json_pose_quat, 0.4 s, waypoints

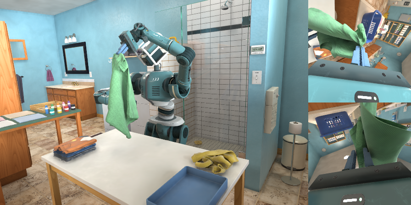R 516 109 1105, 90 43 0, -43 90 1, 22. L 516 148 1422, 79 1 -61, 61 1 79, 3. Base. Camera 1258 973 1382, -76 -62 -20, -63 78 -5
{"right": {"position": [0.516, 0.109, 1.105], "rotation": [0.690, -0.154, 0.688, 0.161], "gripper": 0.022}, "left": {"position": [0.516, 0.148, 1.422], "rotation": [0.309, 0.632, 0.638, 0.312], "gripper": 0.003}, "base": [0.000, 0.000, 0.000]}

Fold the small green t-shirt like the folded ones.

{"right": {"position": [0.524, 0.113, 1.105], "gripper": 0.016}, "left": {"rotation": [0.310, 0.632, 0.638, 0.313], "gripper": 0.000}}
